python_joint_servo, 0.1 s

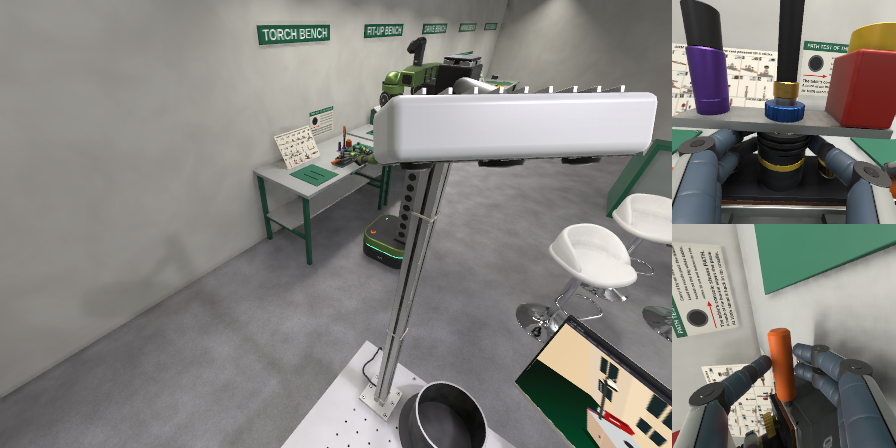R joints -23 -6 68 -145 -51 -31, 576 -127 839, 91 -6 -42, -41 4 -91, 23, tips 0 -22 145, 12 18 146, -12 18 145. L joints -23 -2 69 133 -31 -49, 598 5 890, 100 -8 -1, -8 -100 -2, 45, tips 0 30 144, 12 -32 147, -12 -32 147. Torso joints 696. Base. Camera -793 2013 1866, 48 -65 -59, -80 -60 1
right.servo_j([-0.398, -0.098, 1.181, -2.535, -0.890, -0.536])
right.gripper.move(0.023)
right.move_thumb(0.000, -0.022, 0.145)
right.move_index(0.012, 0.018, 0.146)
right.move_middle(-0.012, 0.018, 0.145)
left.servo_j([-0.402, -0.033, 1.201, 2.323, -0.533, -0.851])
left.gripper.move(0.045)
left.move_thumb(0.000, 0.030, 0.144)
left.move_index(0.012, -0.032, 0.147)
left.move_middle(-0.012, -0.032, 0.147)
torso.move(0.696)
base.move(0.000, 0.000, 0.000)

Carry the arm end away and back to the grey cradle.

right.servo_j([-0.398, -0.099, 1.182, -2.534, -0.888, -0.537])
right.gripper.move(0.042)
right.move_thumb(0.000, -0.032, 0.145)
right.move_index(0.012, 0.029, 0.147)
right.move_middle(-0.012, 0.029, 0.146)
left.servo_j([-0.401, -0.036, 1.204, 2.317, -0.529, -0.843])
left.gripper.move(0.055)
left.move_thumb(0.000, 0.036, 0.145)
left.move_index(0.012, -0.037, 0.147)
left.move_middle(-0.012, -0.036, 0.147)
